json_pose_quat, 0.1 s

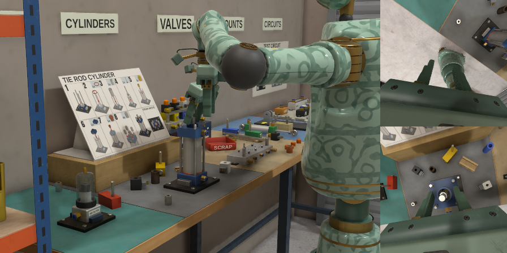R 490 32 215, 37 -9 -92, -24 -97 0, 45. L 366 264 285, 0 -1 -100, 12 -99 1, 44. Base. Camera -17 1530 506, 32 -93 -20, -95 -33 0
{"right": {"position": [0.490, 0.032, 0.215], "rotation": [0.021, 0.974, -0.117, 0.195], "gripper": 0.045}, "left": {"position": [0.366, 0.264, 0.285], "rotation": [0.003, 0.998, 0.059, 0.001], "gripper": 0.044}, "base": [0.000, 0.000, 0.000]}

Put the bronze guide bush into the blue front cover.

{"right": {"position": [0.490, 0.032, 0.252], "rotation": [0.021, 0.973, -0.116, 0.196]}, "left": {"position": [0.366, 0.263, 0.285]}}
